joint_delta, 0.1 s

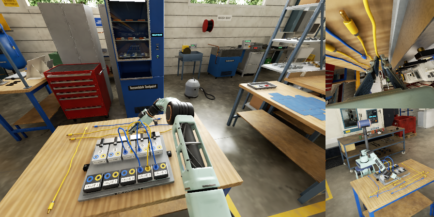R joints 5 69 11 53 41 68 67, 685 205 50, -3 74 -67, -100 -5 -1, 9. Torso joints 364. Base. Head -12 33. Camera 7 117 670, 82 -17 -55, -20 -98 0

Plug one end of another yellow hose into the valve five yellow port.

R473499463386419636513491 B500500500
